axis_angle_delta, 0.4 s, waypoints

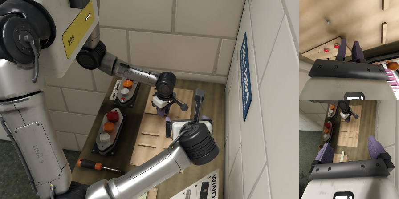R 407 -102 379, -21 80 -56, 97 25 -1, 94. L 289 235 53, -6 0 -100, -58 -81 3, 19. Camera 423 -656 1010, -15 70 -70, 98 20 -1

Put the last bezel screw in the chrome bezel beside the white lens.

right position: 0.0 0.0 0.0
left position: 3.0 1.8 -0.5; rotation: 0.05 -0.07 1.00 26.6
